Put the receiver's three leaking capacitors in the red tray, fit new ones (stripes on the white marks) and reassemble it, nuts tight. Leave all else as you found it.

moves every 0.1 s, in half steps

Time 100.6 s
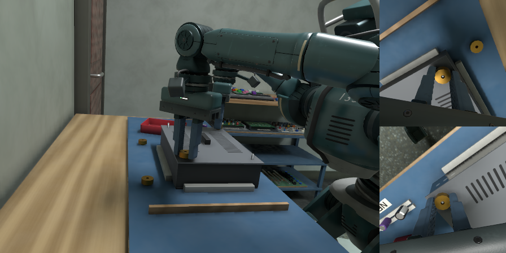C514 R524548452499600500493499400022e539489525 L500549386500600500409500542023e563500344

R506500501500384497500e488524504 L502500499500388500500
R504500502500384497500 L502500499500386500500e506482505
R504500502500386497500 L502502499500388500500
R504500502500384497500 L503502498499384498500
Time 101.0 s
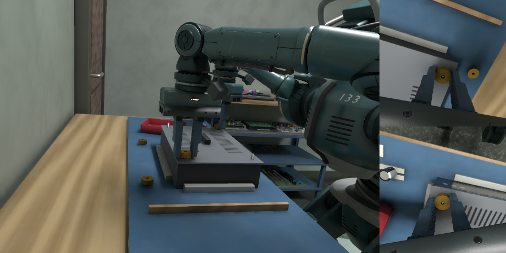C514 R524548451499600499570500429022e536495526 L499549386500600500408500460023e564497345

R504500502500384497500 L503502498499386498500
R504500502500382497500e490520500 L504502499499386498500e506480508
R504500502502382499500 L504502499499386498500
R504500502502384499500 L504502499499386498500
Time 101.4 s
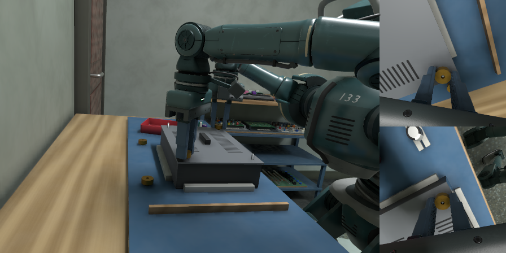C514 R524548451499600499600501506022e534499526 L499549385499600500469500405023e565493347

R502500503502384499500 L504502499499386498500
R501500502502384499500e492518499 L504502499499388498500
R501500502502384499500 L504502499499388498500
R501500502502386499500 L506504501500386497500e506476515
